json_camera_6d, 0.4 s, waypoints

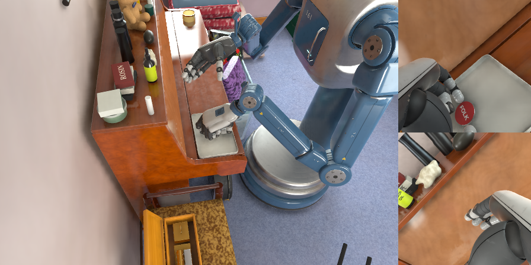R 12 -227 1024, -30 92 -25, -85 -14 50, 136, tips 21 -16 175, 30 148 177, 6 149 178, -18 150 173, -40 147 146. L 67 3 1138, 1 60 80, 100 -2 1, 30, tips 22 -31 158, 23 -102 160, 9 -62 106, -14 -57 93, -30 -56 84. Camera 1652, 0 -61 -80
{"right": {"position": [0.012, -0.227, 1.024], "rotation": [-0.428, -0.363, -0.828, -0.852, -0.144, 0.503], "gripper": 0.136, "thumb": [0.021, -0.016, 0.175], "index": [0.030, 0.148, 0.177], "middle": [0.006, 0.149, 0.178], "ring": [-0.018, 0.150, 0.173], "little": [-0.040, 0.147, 0.146]}, "left": {"position": [0.067, 0.003, 1.138], "rotation": [-0.021, -0.802, 0.597, 1.000, -0.021, 0.006], "gripper": 0.030, "thumb": [0.022, -0.031, 0.158], "index": [0.023, -0.102, 0.160], "middle": [0.009, -0.062, 0.106], "ring": [-0.014, -0.057, 0.093], "little": [-0.030, -0.056, 0.084]}}

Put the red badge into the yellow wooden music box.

{"right": {"position": [0.012, -0.227, 1.024], "rotation": [-0.428, -0.362, -0.828, -0.852, -0.144, 0.503], "gripper": 0.136, "thumb": [0.021, -0.015, 0.175], "index": [0.030, 0.148, 0.177], "middle": [0.006, 0.149, 0.178], "ring": [-0.018, 0.150, 0.173], "little": [-0.040, 0.147, 0.146]}, "left": {"position": [0.068, 0.008, 1.144], "rotation": [-0.020, -0.802, 0.598, 1.000, -0.024, 0.002], "gripper": 0.023, "thumb": [0.023, -0.037, 0.155], "index": [0.024, -0.096, 0.156], "middle": [0.009, -0.061, 0.101], "ring": [-0.014, -0.057, 0.090], "little": [-0.030, -0.056, 0.081]}}
